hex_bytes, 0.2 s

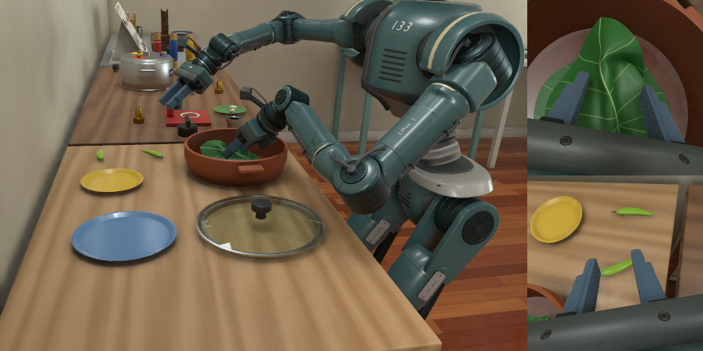R -232 329 1275, -64 63 -44, -57 0 82, 35. L -48 412 1164, -59 70 40, 55 0 83, 56. Base. Camera 466, 2 38 93, 100 -5 0

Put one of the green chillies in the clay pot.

7CE7BD83B7947CE88AAE78867EF7798008008007DB800800800
